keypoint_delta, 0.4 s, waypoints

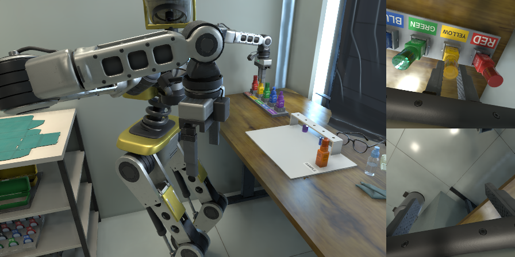R 12 282 470, 0 100 0, 38 0 92, 110. L 361 454 1515, 0 100 0, -24 0 97, 22. Base. Camera 569, -2 44 90, 100 3 0

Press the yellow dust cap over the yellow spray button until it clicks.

R500499500 L500501500494500521506500479 B500500500
